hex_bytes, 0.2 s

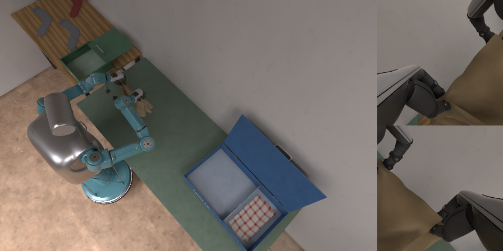R -252 1462 842, 14 97 19, 58 -24 78, 4, tips 16 34 125, 22 52 126, 4 54 124. L -378 1462 960, 18 97 16, -73 24 -64, 2, tips 15 -31 124, 21 -47 125, 6 -49 125. Base. Camera 1827, 4 91 41, 100 -4 0

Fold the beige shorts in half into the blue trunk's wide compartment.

7F58037F0800800800FFF8008008008008008008008008008027FC7F8800800800FFF800800800800800800800800800800800800
